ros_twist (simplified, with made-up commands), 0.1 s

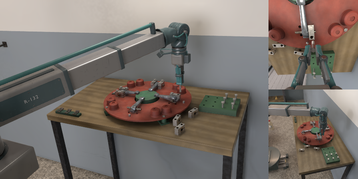R 782 -407 952, 0 0 -100, 100 -3 0, 12. Camera -374 -805 1468, 80 44 -41, 44 -89 -9

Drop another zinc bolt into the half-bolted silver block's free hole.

twist: {linear: {x: 0.002, y: 0.004, z: 0.000}, angular: {x: -0.03, y: -0.03, z: 0.10}}
gripper: {position: 0.000}
